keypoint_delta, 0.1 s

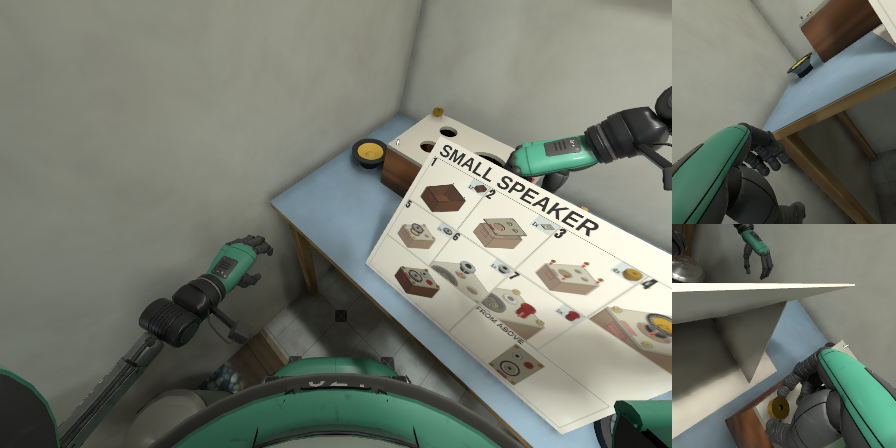R 327 373 304, 1 100 0, -95 1 30, 16, tips 15 24 124, 17 66 126, 7 45 70, -10 42 62, -22 41 56. L -176 533 247, 15 91 39, -35 41 -84, 46, tips 15 -17 124, 21 -77 125, 4 -77 125, -13 -77 121, -27 -79 109. Base. Head 0 50. Camera 527, -1 83 56, 100 1 0

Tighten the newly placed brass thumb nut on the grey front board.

R500501500496500502505500499t486505500i513496500m500500499r500500500l501500499 L500500500499502496502499504t500500500i500499501m501500500r500500500l500500500 B500500500
